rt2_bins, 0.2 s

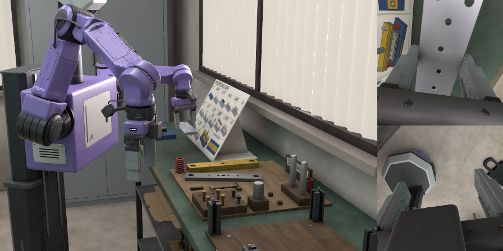R 417 -383 1022, 0 0 -100, 0 -100 0, 94. L 287 500 898, 6 3 -100, -86 -50 -6, 58. Base. Camera 794 -1401 1404, -24 94 -25, 97 25 0

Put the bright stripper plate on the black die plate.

0 128 128 128 128 128 128 0 101 162 127 127 127 130 124 128 128 128
